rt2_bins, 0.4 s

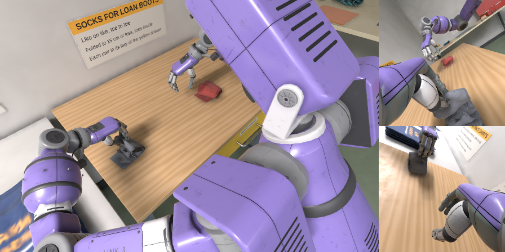R 556 -143 947, 0 0 -100, 51 86 0, 42, tips 15 18 124, 21 75 125, 4 75 125, -12 76 122. L 530 164 914, 3 -43 -90, -6 90 -43, 5, tips 16 -29 124, 21 -49 125, 4 -49 126, -13 -47 121. Base. Camera 45 300 1477, 49 -44 -75, -70 -71 -3

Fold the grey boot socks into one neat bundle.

0 128 128 128 128 128 128 143 128 128 128 128 128 128 128 128 128 128 128 128 127 161 102 100 125 128 254 128 129 128 129 126 129 127 126 129 128 126 128 128 128 128
